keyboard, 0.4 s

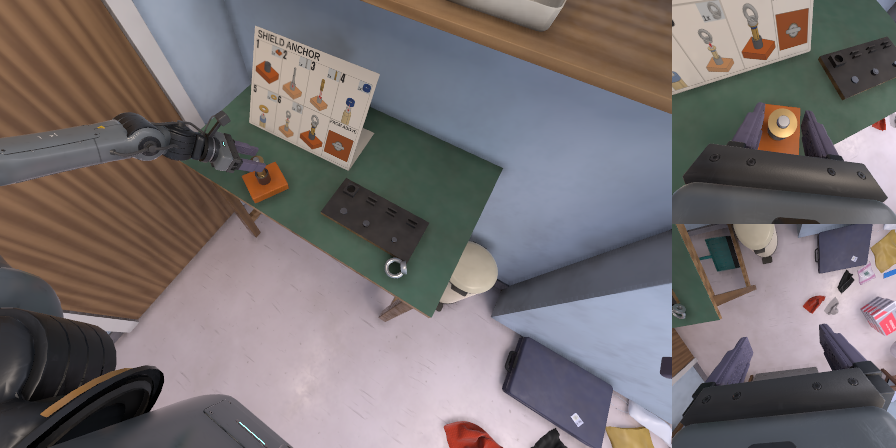R 523 438 -56, 0 100 2, 85 1 -53, 94. L -228 634 487, 65 70 30, 43 0 -90, 52. Base. Head 33 66. Camera 770, 0 91 41, 100 0 0

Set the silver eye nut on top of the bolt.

L> r16
